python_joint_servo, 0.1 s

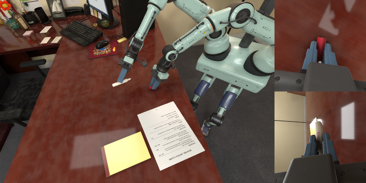R joints 64 27 36 99 -86 -29 100, 481 -424 126, 90 19 -39, -26 -47 -84, 15. L joints -75 74 -41 69 15 34 17, 340 -310 18, 36 -19 -91, -48 -88 0, 17. Torso joints 246. Camera 761 -17 654, -42 -43 -80, -62 78 -10
right.servo_j([1.118, 0.465, 0.633, 1.732, -1.494, -0.502, 1.743])
right.gripper.move(0.015)
left.servo_j([-1.300, 1.287, -0.709, 1.209, 0.268, 0.591, 0.296])
left.gripper.move(0.017)
torso.move(0.246)

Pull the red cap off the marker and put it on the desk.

right.servo_j([1.119, 0.465, 0.634, 1.733, -1.494, -0.503, 1.743])
right.gripper.move(0.000)
left.servo_j([-1.301, 1.286, -0.709, 1.210, 0.267, 0.590, 0.296])
left.gripper.move(0.034)
